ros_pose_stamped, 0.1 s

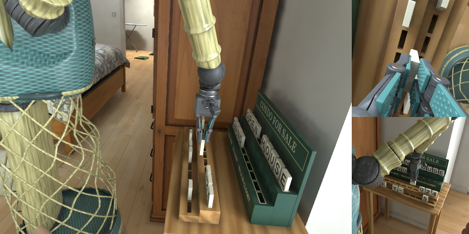R 616 -364 186, 0 1 -100, -98 18 1, 12. Base. Camera 405 -1099 581, 13 91 -40, 99 -12 6
pose: {position: {x: 0.6162, y: -0.3641, z: 0.1857}, orientation: {x: -0.639, y: 0.769, z: 0.006, w: 0.003}}
gripper: {position: 0.0116}
base: {forward: 0.0000, left: 0.0000, turn_left: 0.000}

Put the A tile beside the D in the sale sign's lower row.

pose: {position: {x: 0.6638, y: -0.3407, z: 0.1846}, orientation: {x: -0.639, y: 0.769, z: 0.009, w: 0.016}}
gripper: {position: 0.0088}
base: {forward: -0.0001, left: 0.0000, turn_left: 0.000}
